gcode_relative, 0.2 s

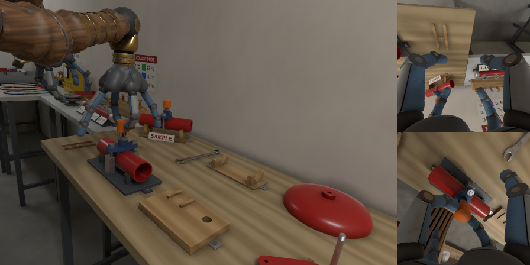R 533 42 1030, 0 0 -100, -9 -100 0, 32, tips 0 -28 163, 115 0 177, 0 24 162, -117 0 177. L 499 406 1086, 39 15 -91, -70 69 -19, 110, tips 0 65 179, 64 0 179, 0 -65 179, -65 0 178. Base. Camera 199 -593 1238, 69 67 -29, 71 -69 9

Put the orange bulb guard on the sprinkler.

T1 G91 G1 X0.1 Y0.0 Z-4.3 A0.0 B0.0 C0.0 S17.2
T2 G91 G1 X0.0 Y0.0 Z0.0 A0.0 B0.0 C0.0 S110.2
